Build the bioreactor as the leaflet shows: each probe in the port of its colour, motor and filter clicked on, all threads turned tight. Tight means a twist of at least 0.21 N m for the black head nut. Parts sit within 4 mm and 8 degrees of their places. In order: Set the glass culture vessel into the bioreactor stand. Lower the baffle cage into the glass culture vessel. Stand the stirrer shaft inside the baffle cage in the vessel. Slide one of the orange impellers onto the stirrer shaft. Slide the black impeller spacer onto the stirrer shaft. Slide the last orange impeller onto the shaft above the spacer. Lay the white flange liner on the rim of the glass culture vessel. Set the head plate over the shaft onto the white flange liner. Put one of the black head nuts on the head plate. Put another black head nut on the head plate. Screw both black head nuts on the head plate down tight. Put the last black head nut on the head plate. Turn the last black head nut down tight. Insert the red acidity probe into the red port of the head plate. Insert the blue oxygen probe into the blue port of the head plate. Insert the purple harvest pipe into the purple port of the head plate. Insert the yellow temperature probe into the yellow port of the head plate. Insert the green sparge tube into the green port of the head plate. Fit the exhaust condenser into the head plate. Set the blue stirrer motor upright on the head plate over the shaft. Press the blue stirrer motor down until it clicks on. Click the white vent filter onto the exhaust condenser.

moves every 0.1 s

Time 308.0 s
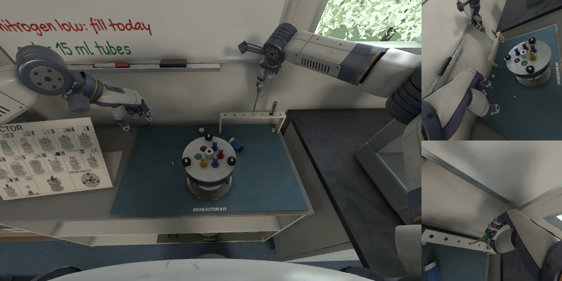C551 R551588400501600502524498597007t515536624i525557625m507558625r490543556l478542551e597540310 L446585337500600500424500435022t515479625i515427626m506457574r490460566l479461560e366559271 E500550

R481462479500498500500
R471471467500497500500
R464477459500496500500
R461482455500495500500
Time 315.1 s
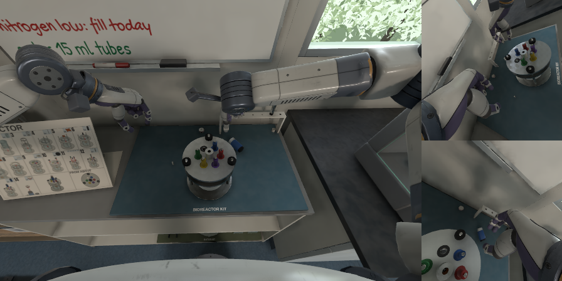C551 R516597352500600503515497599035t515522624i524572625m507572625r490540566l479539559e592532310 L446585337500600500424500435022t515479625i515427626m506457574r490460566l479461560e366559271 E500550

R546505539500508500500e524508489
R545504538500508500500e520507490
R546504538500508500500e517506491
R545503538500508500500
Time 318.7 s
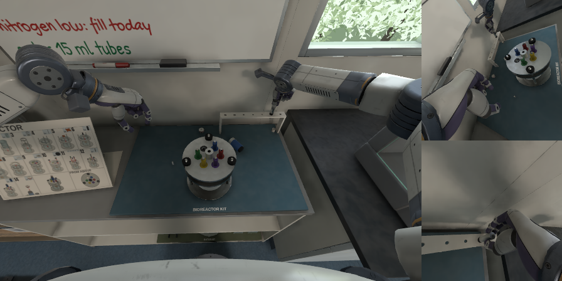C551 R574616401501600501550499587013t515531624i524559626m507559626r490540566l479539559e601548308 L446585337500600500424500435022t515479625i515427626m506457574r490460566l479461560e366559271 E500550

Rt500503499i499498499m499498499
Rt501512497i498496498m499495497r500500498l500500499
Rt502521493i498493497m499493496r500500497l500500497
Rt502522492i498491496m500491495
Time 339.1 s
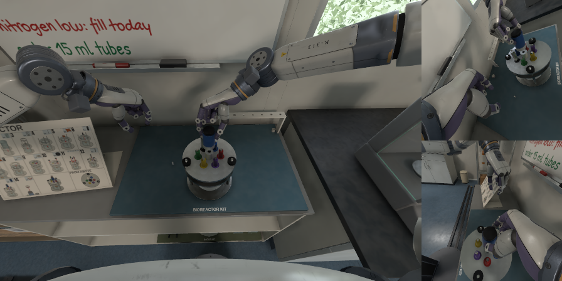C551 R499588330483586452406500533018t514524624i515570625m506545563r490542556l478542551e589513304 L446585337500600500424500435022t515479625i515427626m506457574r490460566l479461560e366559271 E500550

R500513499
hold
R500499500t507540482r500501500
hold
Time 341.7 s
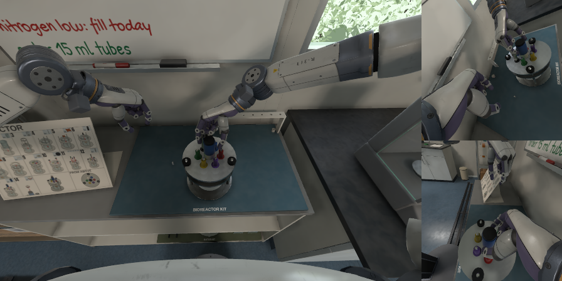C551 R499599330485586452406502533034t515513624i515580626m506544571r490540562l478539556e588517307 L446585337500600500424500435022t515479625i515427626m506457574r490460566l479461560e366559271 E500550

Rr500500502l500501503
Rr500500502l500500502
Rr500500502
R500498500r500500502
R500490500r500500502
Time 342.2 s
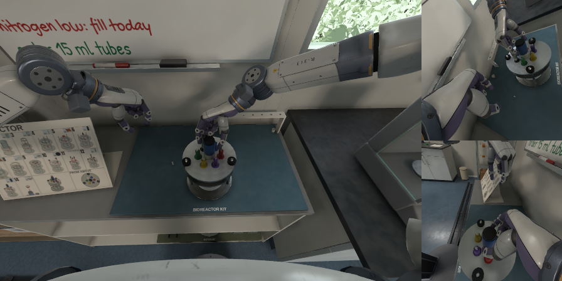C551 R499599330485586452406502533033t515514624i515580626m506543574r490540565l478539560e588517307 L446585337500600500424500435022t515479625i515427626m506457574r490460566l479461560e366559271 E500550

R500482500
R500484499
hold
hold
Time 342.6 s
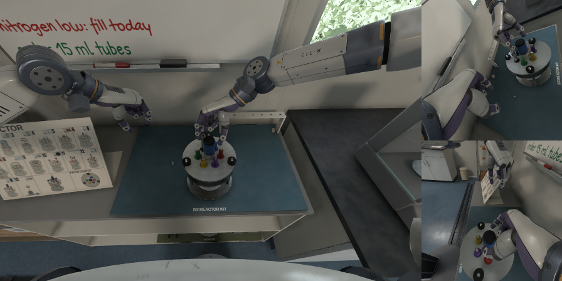C550 R499594330485587452406502533033t515514624i515580626m506543574r490540566l478539560e588514305 L446585337500600500424500435022t515479625i515427626m506457574r490460566l479461560e366559271 E500550

hold
hold
hold
Ri500501500m500500501
Rt500494501i502508501m499501512
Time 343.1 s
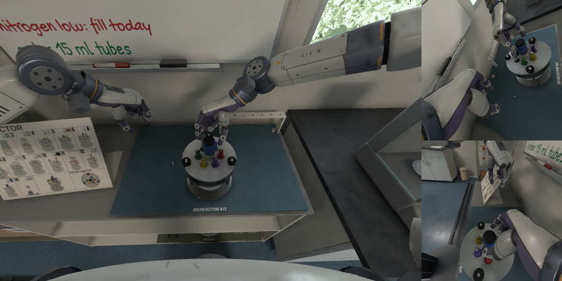C551 R499594330485586452406502533033t515514624i515580626m506543574r490540566l478539560e588514305 L446585337500600500424500435022t515479625i515427626m506457574r490460566l479461560e366559271 E500550

Rt500485501i505517501m498515535
Rt500478499i506519499m499537546
Rt500480498i506517498m501558537
Ri504510498m501548518
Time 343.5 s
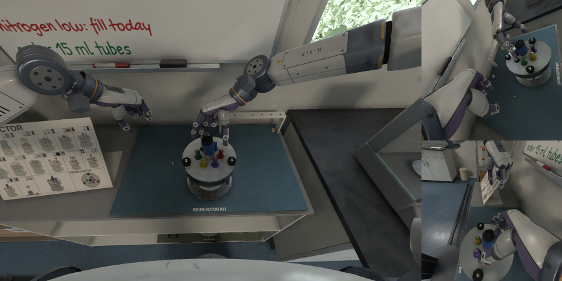C551 R499592331485587453406502534075t515493624i521600625m505565616r490540566l478539560e588514305 L446585337500600500424500435022t515479625i515427626m506457574r490460566l479461560e366559271 E500550

Rm501539509
Rm501515499
Rm500505499
hold
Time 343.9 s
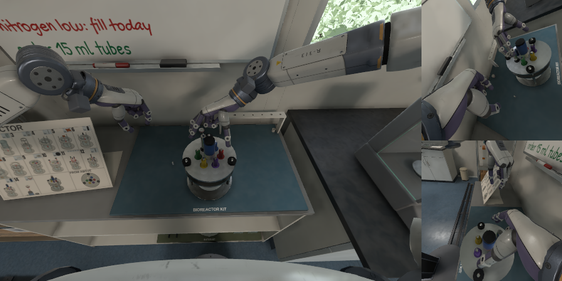C551 R499594330485586452406502533096t515488623i523605624m506606626r490540566l478539560e588514305 L446585337500600500424500435022t515479625i515427626m506457574r490460566l479461560e367559271 E500550

hold
hold
R499491500504498500500t500512502i501493501m500493500
R499483500509496499500t500517502i501488501m500488500
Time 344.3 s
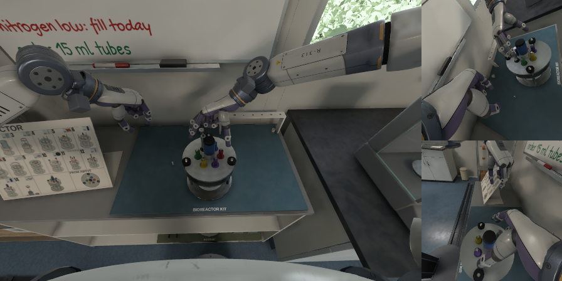C551 R499593330486587453405502532096t515490623i523603625m506605625r490540566l478539560e588514305 L446585337500600500424500435022t515479625i515427626m506457574r490460566l479461560e366559271 E500550

R499480498514493498500t500516501i500487500m500489500
R499486497517492497500t500511500i500489500m500489500
R499490496519491497500t500509500i500489500m500488500
R499492497519491497500i500495500m500488500
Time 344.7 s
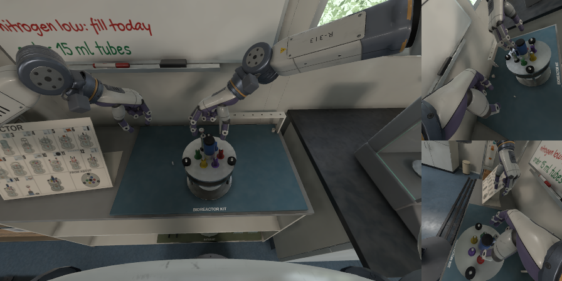C550 R499587330492595471403499523065t515508625i524587626m506589626r490540566l478539560e587506300 L446585337500600500424500435022t515479625i515427626m506457574r490460566l479461560e366559271 E500550

R499492497519490496500t500504500i500496500m500495500
R499494497519490496500t500499500i500499500
R499501497516492497500t500510499i500494500m500496499r500500499l501501499
R499509497512494498500t500501500i500497500m500498500r500500501l501500500
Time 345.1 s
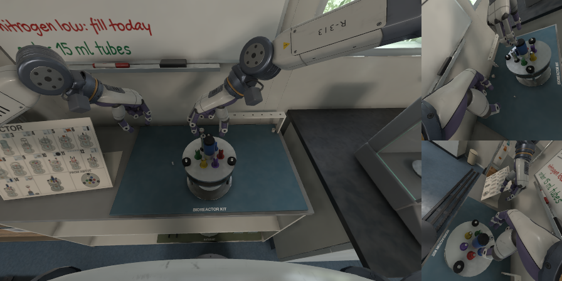C550 R499586330499600494401500511056t515512625i524583626m506583625r490540566l478539559e585499296 L446585337500600500424500435022t515479625i515427626m506457574r490460566l479461560e366559271 E500550

R500510499t501513499i499493500m500492499r500500499l500500499
Rt500496500i500501500m501500500r500500501l500500501
hold
hold
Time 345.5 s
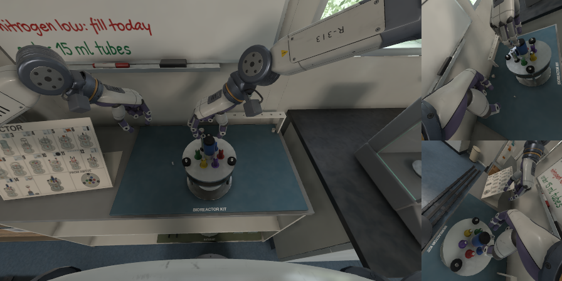C551 R499588330500600500400500508050t515515624i523580626m507580625r490540566l479539560e584498295 L446585337500600500424500435022t515479625i515427626m506457574r490460566l479461560e366559271 E500550

hold
R500509499
R499518499501500500500
R499524499
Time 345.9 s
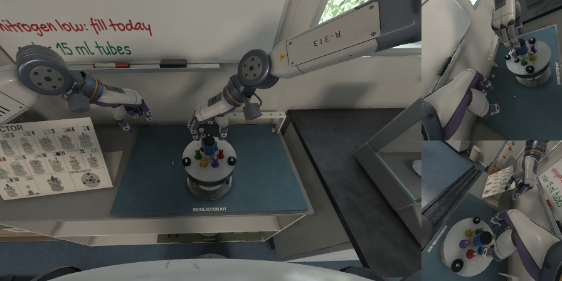C550 R499591330500600500400500508053t515513624i524581625m507581625r490540567l479539560e583499297 L446585337500600500424500435022t515479625i515427626m506457574r490460566l479461560e366559271 E500550

R499522500
R500514500
hold
hold
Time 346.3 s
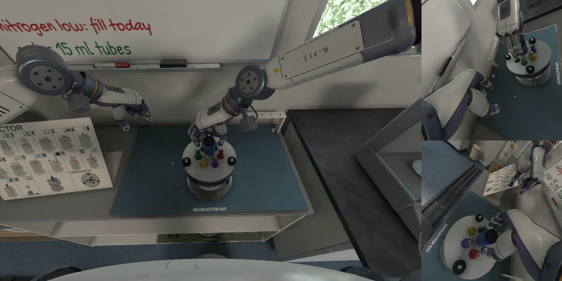C551 R499597329500600501400500508054t515513624i524581625m507581625r490540567l479539560e582502299 L446585337500600500424500435022t515479625i515427626m506457574r490460566l479461560e366559271 E500550

Rt500505500i500495500m500495500
R500500500
Rt500505500i500495500
Rt500504500i500495500m500495500
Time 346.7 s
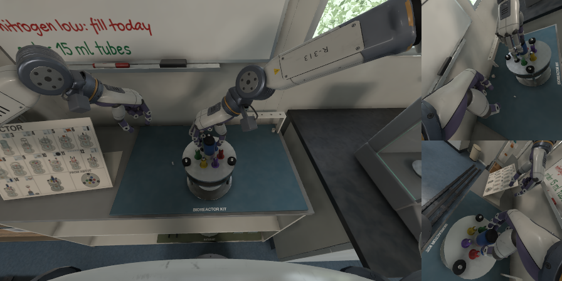C551 R499597329500600501400500508044t515517624i524576626m507576625r490540567l479539560e582502299 L446585337500600500424500435022t515479625i515427626m506457574r490460566l479461560e366559271 E500550

Rt500504500i500495500
Rt500504500i500495500m500496500
Rt500504500i500495500m500496500
Rt500504500i500495500m500496500
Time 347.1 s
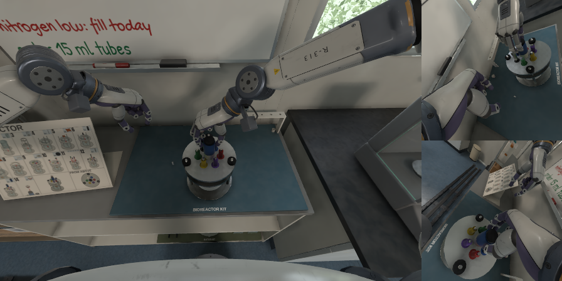C551 R499597329500600501400500508035t515521624i524571626m507571625r490540567l479539560e582502299 L446585337500600500424500435022t515479625i515427626m506457574r490460566l479461560e366559271 E500550

Rt500499500i500497500m500496500
Rt500505499i500497499m500498499r500500499l500500499
Rt501517496i499492498m499494498r500500497l500500497
Rt502528492i498488496m499490496l501500497
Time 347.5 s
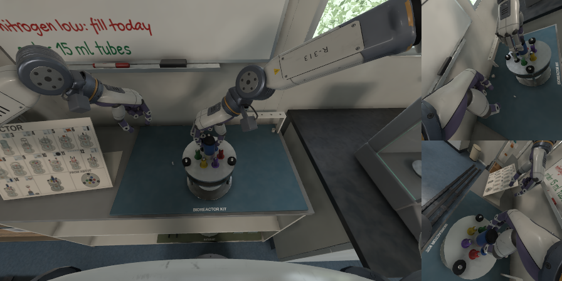C551 R499597329500600501400500508032t515523624i524569625m506570625r490540565l478539558e582502299 L446585337500600500424500435022t515479625i515427626m506457574r490460566l479461560e366559271 E500550

Rt502529491i498486496m499488496r500500497
Ri498485496m500486495r500500497l501501497
hold
Rr500500497
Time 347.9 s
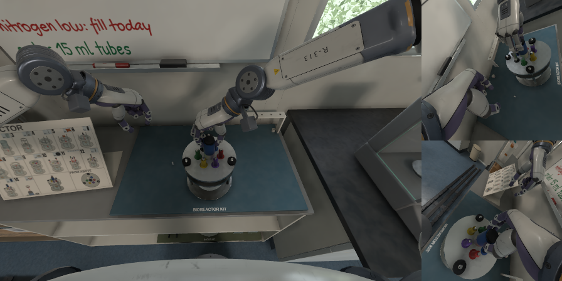C551 R499597329500600501400500508030t515523624i524568625m507569625r490540561l479540555e582502299 L446585337500600500424500435022t515479625i515427626m506457574r490460566l479461560e366559271 E500550

Rt503528491r500500497l500500498
hold
R500501500t504537485i497480494m499482493r500501497l500500498
R500504500t504540483i497479493m499481492l500501498
R500507500t505541483i497478493m499479492
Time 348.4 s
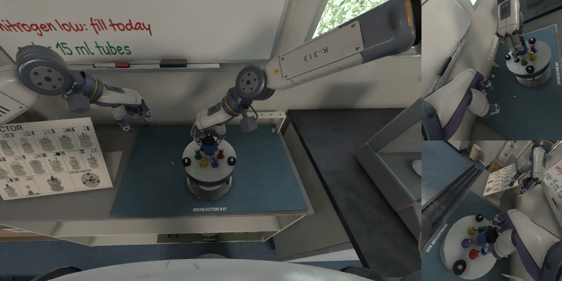C550 R499597329500600501400500508030t515524624i524568625m506569625r490541558l479540552e582502300 L446585337500600500424500435022t515479625i515427626m506457574r490460566l479461560e366559271 E500550

R500510500r500501499
R500513501
R501516501
R501517500t505541482i497478492m499480492r499501499l500501499
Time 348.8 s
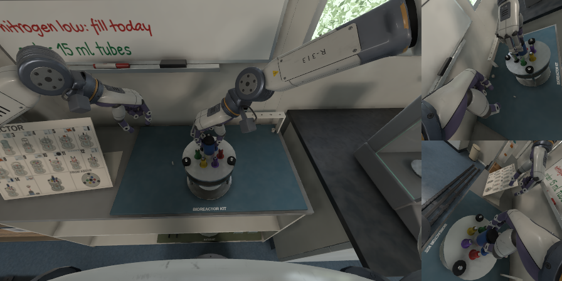C550 R498598330499600502400499508029t515523624i524567625m507568625r490542557l478541552e582502301 L446585337500600500424500435022t515479625i515427626m506457574r490460566l479461560e366559272 E500550

R501516501
hold
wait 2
R501512501
R501509501
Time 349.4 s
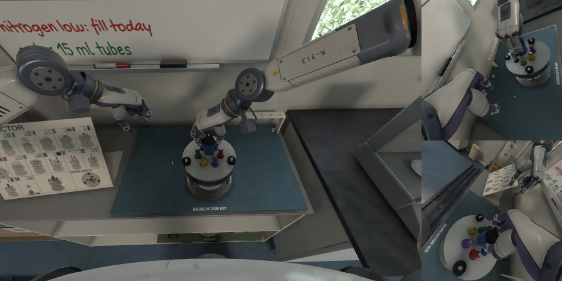C550 R498598330499600502400499508029t516523624i524566625m507568624r490542556l478542551e582502301 L446585337500600500424500435022t515479625i515427626m506457574r490460566l479461560e366559272 E500550

R501506501
R501503501
R501500501
R501497501
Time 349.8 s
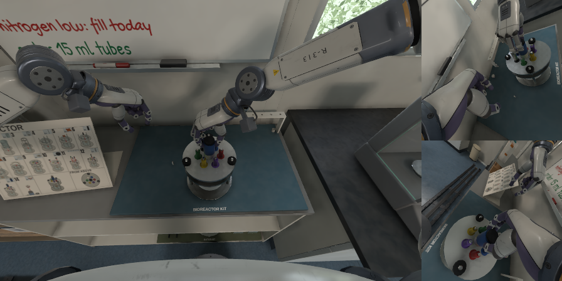C550 R499597329500600501400500508029t516523624i525567625m507568624r490542556l478542551e582502300 L446585337500600500424500435022t515479625i515427626m506457574r490460566l479461560e367559271 E500550

R501497501
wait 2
R501499500
R501500500t503532489i497484495m499484494
Rt501511498i499494499m500495499
Rt500499500i500501500m500501500
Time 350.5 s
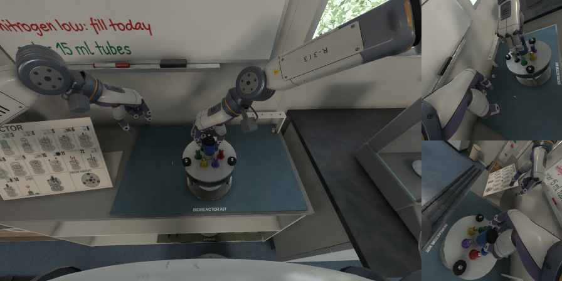C551 R499597329500600501400500508030t516523624i524567626m507569625r490542556l478542551e582502299 L446585337500600500424500435022t515479625i515427626m506457574r490460566l479461560e367559271 E500550

Rt500497500i500503500m500503500
Rt500496500i500505500m500505500
Rt500489500i499512500m500512500r500500503l501498502
Rt500492500i499511499m500511500r500499504l500499503
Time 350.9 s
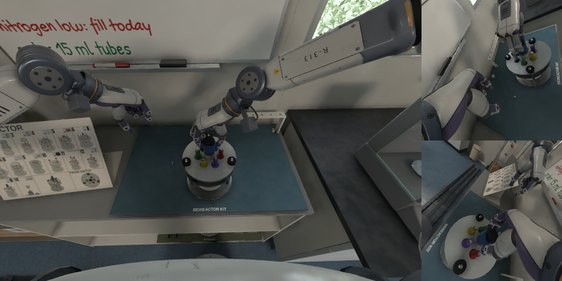C551 R499597329500600501400500508042t516517624i525574626m507575625r490542557l478542551e582502299 L446585337500600500424500435022t515479625i515427626m506457574r490460566l479461560e366559271 E500550

Rt499496500i499506500m500505500r500498507l501498506
Rm500499500r500500504l500499503
Ri500499500r500500504
Rt500501500i500499500l500500502
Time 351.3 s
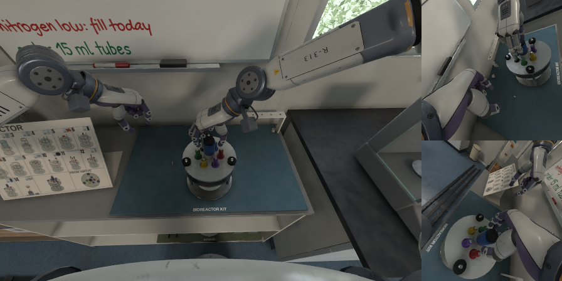C551 R499597329500600501400500508052t515513624i524580625m507580625r490541563l478540556e582502299 L446585337500600500424500435022t515479625i515427626m506457574r490460566l479461560e366559271 E500550

Rr500500502
Rr500500502
Rl501500502
Rr500499501
hold
R500492500 L502498503500499500500t500504500i500497500
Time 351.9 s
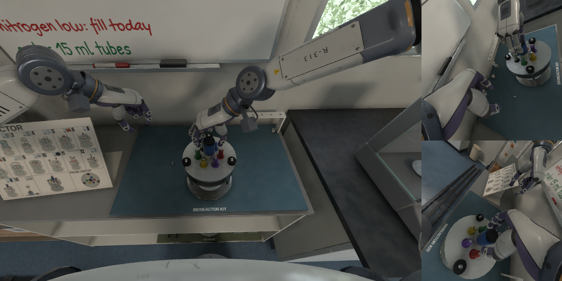C551 R499597329500600501400500508051t515514624i524580626m507580625r490540566l479540559e582502299 L446585337500600500424500435022t515479625i515427626m506457574r490460566l479461560e366559271 E500550

R500478500 L507496510500498500500
R502462501500501500500t500504500i500498500m499498500 L513502519500497500500
R508451502500502500500t501517498i499491499m499492498r500500498l500500499e515482476 L519517529500495500500
R522457504499507500500t500507499i500496499m500496499r501500500l500499500 L524532535500494500500
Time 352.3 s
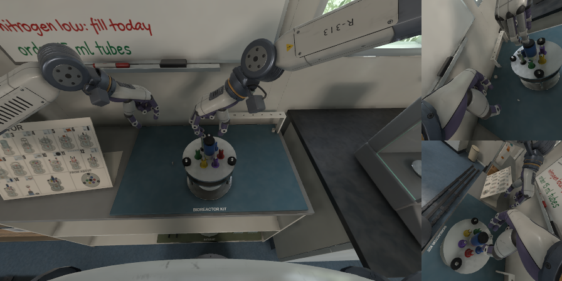C550 R501583330500600501400500510037t516523624i523575625m506575624r490540565l479540559e585496294 L451588345500600500427500432027t515482625i515424626m506457574r490460566l479461560e370561278 E500550

R539474506499513500500t501519496i499490498m500490498r500500498l500500498 L526538538500494500500
R554492508499518500500t499492501i501503500m500503501r500500501l500500501 L526539538500494500500
R560502509500520500500e538500469 L526538538500494500500e526515529
R561505509500520500500i501506501e545511472 L526539538501494500500
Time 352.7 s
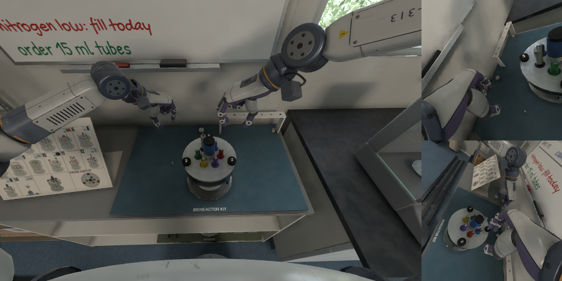C551 R520579333500600500405500532041t515520624i524575625m506576625r490540566l478539559e597493281 L461603359500600499433499426027t515482625i515424626m506457574r490460566l479461560e380567290 E500550

R560506509500520500500e552525474 L525538538501494500500
R559506510500520500500e554534475 L525538537501494500500
R560507510500520499500e552540473 L525538538501493500500
R552509508500517499500e543538477 L526538538501493500500
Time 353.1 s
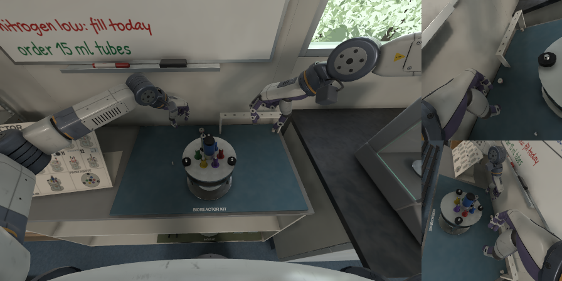C551 R543581336499600500417499556045t515517624i524577625m506577625r490540566l478539560e617505271 L471617374500600500439500421027t515482625i515424626m506457574r490460566l479461560e391573300 E500550

R539513506500513499500e529531484 L525539538500494501500
R522512504500508499500e516520492 L525538538501494500500
R509508502e506509497 L524539539501494500500
Re501502500 L524539538501494500500
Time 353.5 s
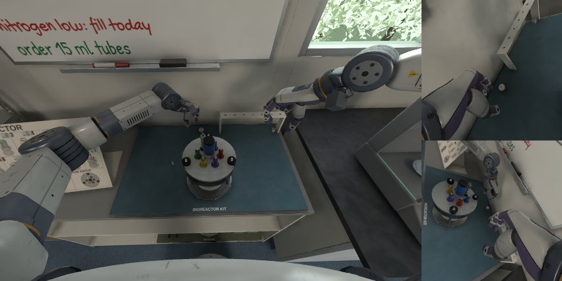C551 R551585337500600500423500564045t515517624i524577625m506577625r490540566l478539560e626514267 L480632388500600499445499416027t515482625i515424626m506457574r490460566l479461560e407579308 E500550

L524538538501494500500
L520535531501494500500
L514532521
L507523511
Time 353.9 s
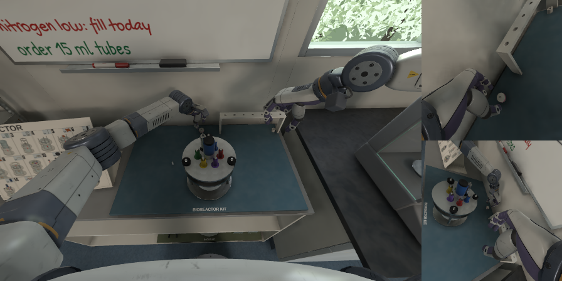C551 R551585337500600500423500564045t515517624i524577625m506577625r490540566l478539560e625514267 L487643398500600499450499413027t515482625i515424626m506457574r490460566l479461560e425584312 E500550

L502512504501499500500
L500503502
hold
L500500500
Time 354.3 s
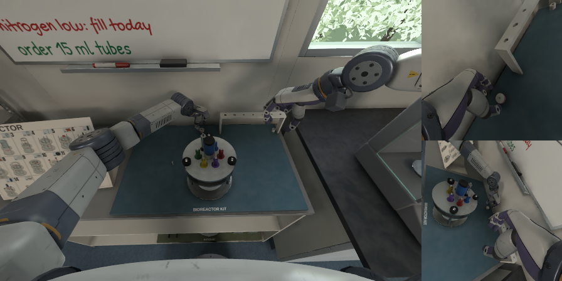C550 R551585337500600500423500564045t515517624i524577625m506577625r490540566l478539560e626514267 L488647399500600500451500413027t515482625i515424626m506457574r490460566l479461560e427585313 E500550

L500501500
L500509500
L500517500
L500522500
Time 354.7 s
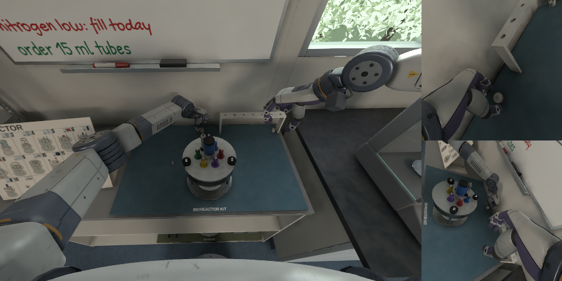C551 R551585337500600500423500564045t515517624i524577625m506577625r490540566l478539560e625514267 L488651399500600500451500413027t515482625i515424626m506457574r490460566l479461560e429587312 E500550

L500521501
L500513501
L501506500
hold
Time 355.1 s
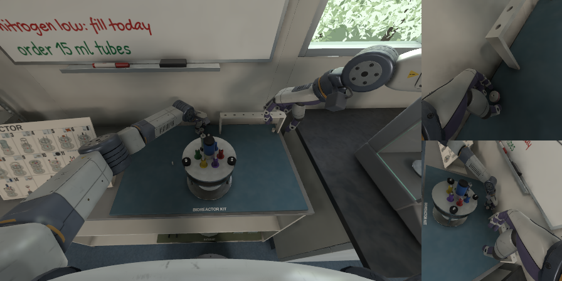C551 R551585337500600500423500564045t515517624i524577625m506577625r490540566l478539560e625514267 L488655399500600500451500413027t515482625i515424626m506457574r490460566l479461560e431589312 E500550

Lt500494500i500506500
hold
Lt500494500i500506500
Lt500495500i500506500
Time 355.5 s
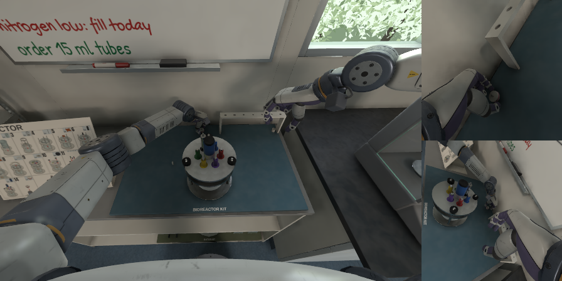C551 R551585337500600500423500564045t515517624i524577625m506577625r490540566l478539560e625514267 L488655399500600500451500413018t515476625i515430626m506457574r490460566l479461560e431589312 E500550

Lt500496500i500506500
Lt500496500i500506500
Lt500495500i501507500
Lt500492498i501508498r500500499l500500499
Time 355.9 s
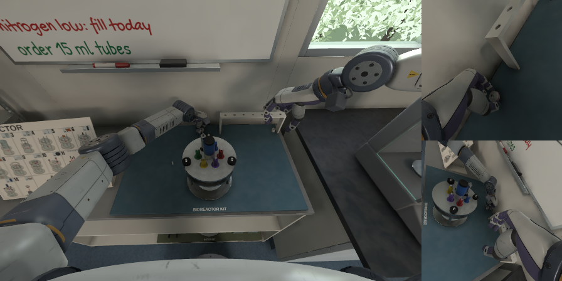C551 R551585337500600500423500564045t515517624i524577625m506577625r490540566l478539560e625514267 L488655399500600500451500413013t515474625i515435626m506457574r490460566l479461560e431589312 E500550

Lt501485495i502516494m500500497r500500497l500500497
Lt502478492i503522491l501500497
Li503520492m500500497r500500497
Lt503477493i504520493m500500497r500500497l501499497
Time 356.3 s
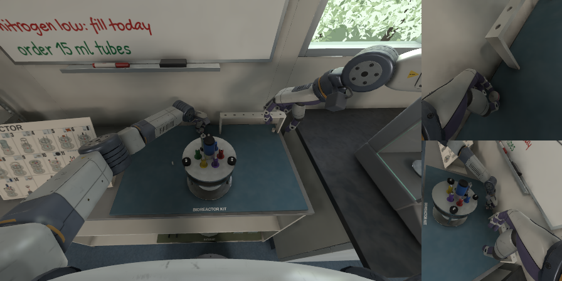C551 R551585337500600500423500564045t515517624i524577625m506577625r490540566l478539560e625514267 L488655399500600500451500413012t515473624i515436625m507456571r490460563l479461557e431589312 E500550

Lm500500497
Lm500500497r500500497l500500498
Lm500500497r500500497l500500498
hold
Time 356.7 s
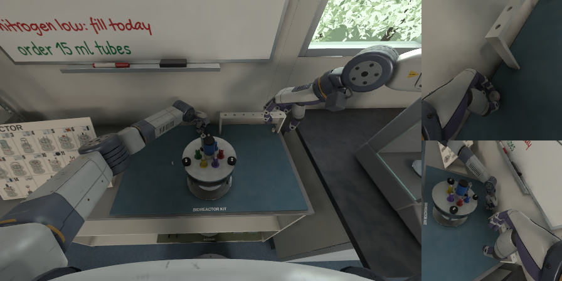C551 R551585337500600500423500564045t515517624i524577625m506577625r490540566l478539560e625514267 L488655399500600500451500413011t515472624i517436625m507456567r490460559l479461554e431589312 E500550

L500497500m500500497r500499498l500499498
L500492500
L500482500
L500471499m500499498r499499499l500499499
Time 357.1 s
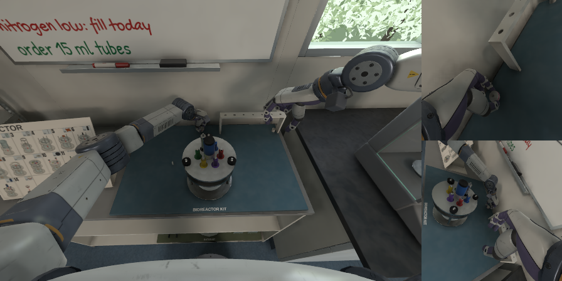C551 R551585337500600500423500564045t515517624i524577625m506577625r490540566l478539560e625514267 L488651399500600500451500413011t515472624i517436625m507456564r490459558l479460552e430588312 E500550

L501461495500501500500e481483502
L501455487500502500500e475481502
L502454477499504500500t504478493r500499499l500499499e471482499
L503453466499506500500e466484495
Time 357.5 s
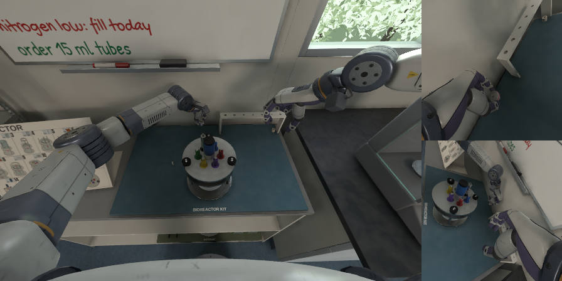C551 R551585337500600500423500564045t515517624i524577625m506577625r490540566l478539560e625514267 L488637395500600500449500414012t515472624i517436625m507455563r490459557l478459552e421582312 E500550

L504454460499507500500
L504455456500508500500
L505455456500508500500
L505455456499507500500
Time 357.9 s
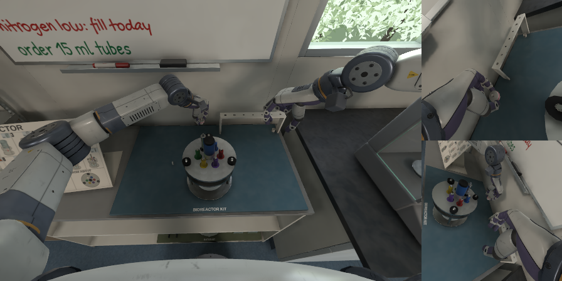C551 R551585337500600500423500564045t515517624i524577625m506577625r490540566l478539560e626514267 L490619379500600501441501419012t516472624i517436625m507455563r490458556l478458551e409576310 E500550

L505455456499507500500
L504455456499507500500e482480496
L505454456499508500500e484477497
R500500500 L505454456499508500500
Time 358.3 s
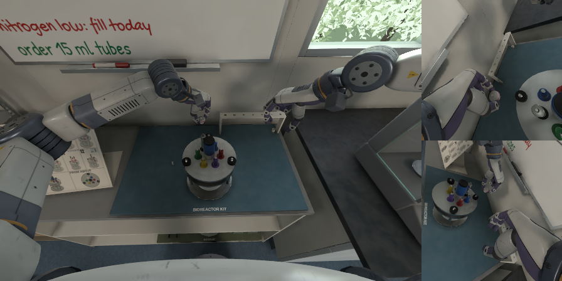C551 R551585337500600500423500564045t515517624i524577625m506577625r490540566l478539560e625514267 L491602362500600501434501425012t516472624i517436625m507455563r490458556l478458551e402569308 E500550

L505455456499508500500
L505455456499508500500
L505464459499507500500t504478493r500499499
L505480463499506500500
